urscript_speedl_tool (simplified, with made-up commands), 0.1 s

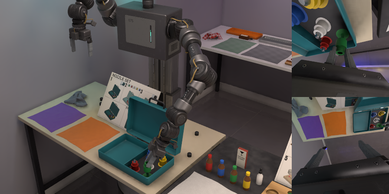R -342 679 1781, 0 100 0, 81 0 -59, 110. L -8 1134 1437, -49 87 -7, 14 0 -99, 26. Base. Camera 1230, -1 47 88, 100 2 0

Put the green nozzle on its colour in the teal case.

right: speedl(in_tool([0.000, 0.000, 0.000, 0.00, 0.00, 0.00]), a=5)
right: rq_move(0)
left: speedl(in_tool([0.011, 0.001, 0.020, 0.00, 0.00, 0.00]), a=5)
left: rq_move(212)
set_base([0.000, 0.000, 0.00])
